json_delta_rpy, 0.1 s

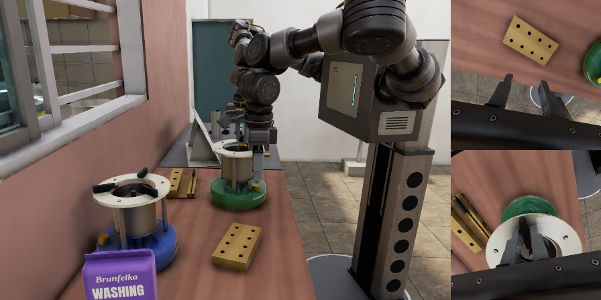R 461 -92 215, 0 0 -100, -93 37 0, 17. L 503 300 237, 0 0 -100, -20 -98 0, 44. Base. Camera 696 1030 542, -15 -94 -31, -99 15 0

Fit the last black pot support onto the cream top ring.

{"right": {"position": {"x": -0.4, "y": -0.2, "z": 5.9}, "grip": 0.22}}
